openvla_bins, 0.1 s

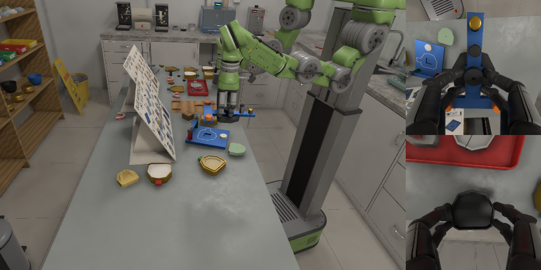R 113 -374 1820, -6 84 54, -18 -54 82, 75, tips 19 -48 147, 18 44 147, -18 44 147, -18 -48 146. L 76 -84 933, -6 84 54, 2 54 -84, 25, tips 18 21 146, 18 -21 145, -18 -21 145, -18 21 145. Base. Camera 710, 5 -84 -54

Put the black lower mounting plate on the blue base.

127 122 113 129 119 123 122 128 128 128 128 128 128 128 128 128 128 128 128 128 128 128 128 128 128 22 128 128 128 128 128 128 128 128 128 128 128 128 128 128 128
